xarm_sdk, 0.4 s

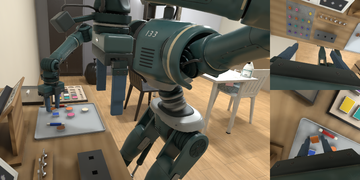R 446 -249 23, 0 1 -100, -79 -61 0, 39. L 333 316 309, 0 0 -100, 0 -100 0, 110. Base. Camera 428 661 455, -38 -86 -34, -92 37 9
right.set_servo_cartesian([446.0, -249.4, 23.0, -179.9, 0.5, -52.3])
right.set_gripper_position(300)
left.set_servo_cartesian([332.8, 316.5, 309.2, -180.0, 0.0, 0.1])
left.set_gripper_position(850)
base.move(0.0, 0.0, 0.0)

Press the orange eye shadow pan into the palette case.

right.set_servo_cartesian([446.0, -249.4, 23.2, -179.9, 0.5, -52.3])
right.set_gripper_position(138)
